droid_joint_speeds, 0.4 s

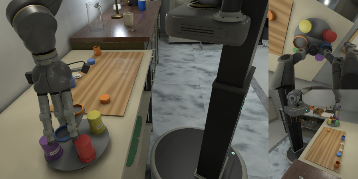R joints -47 55 33 87 -52 57 -58, 273 582 162, 0 0 -100, -74 68 0, 25, tips 0 -25 174, 30 106 171, 0 23 177, -30 106 171. Torso joints 910. Base. Camera -182 800 533, 52 -64 -56, -81 -58 -8

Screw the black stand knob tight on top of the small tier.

[-0.22, -0.10, -0.35, 0.01, 0.40, -0.12, 1.81, 0.93, 0.000, 0.000, 0.000, 0.000, -0.012, 0.006, 0.000, 0.000, 0.000, 0.000, -0.012, 0.007, 0.000, 0.000, 0.000, 0.000]
